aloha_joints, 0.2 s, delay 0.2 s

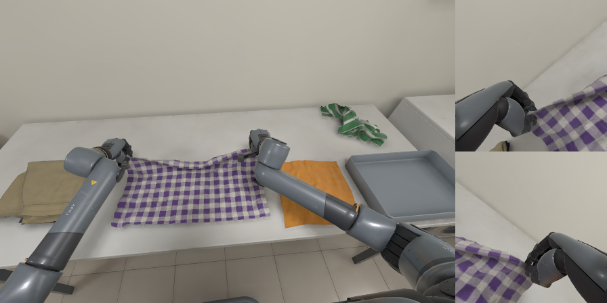R joints 20 40 -44 102 -5 -57 66, 626 -171 920, 29 -1 -96, 96 -6 29, 0, tips 17 43 121, 24 57 124, 6 56 124, -13 52 121. L joints 10 34 -16 96 16 -48 24, 645 310 911, 25 1 -97, -97 4 -25, 0, tips 16 -43 121, 24 -58 124, 6 -57 124, -13 -53 121. Torso joints 735. Base. Head -7 49. Camera 128 -9 1488, 66 -8 -75, -12 -99 0
[0.177, 0.594, -0.282, 1.684, 0.274, -0.831, 0.422, 0.00, 0.016, -0.043, 0.121, 0.024, -0.058, 0.124, 0.006, -0.057, 0.124, -0.013, -0.053, 0.121, 0.348, 0.699, -0.770, 1.785, -0.090, -1.001, 1.155, 0.00, 0.017, 0.043, 0.121, 0.024, 0.057, 0.124, 0.006, 0.056, 0.124, -0.013, 0.052, 0.121, 0.735, 0.000, 0.000, 0.000, -0.119, 0.849]

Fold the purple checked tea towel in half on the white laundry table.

[0.033, 0.588, -0.242, 1.799, 0.206, -0.755, 0.440, 0.00, 0.020, -0.062, 0.112, 0.023, -0.043, 0.118, 0.006, -0.050, 0.121, -0.013, -0.053, 0.121, 0.246, 0.717, -0.766, 1.859, -0.233, -0.970, 1.212, 0.00, 0.020, 0.064, 0.111, 0.023, 0.042, 0.118, 0.006, 0.050, 0.121, -0.013, 0.052, 0.121, 0.735, 0.000, 0.000, 0.000, -0.119, 0.849]
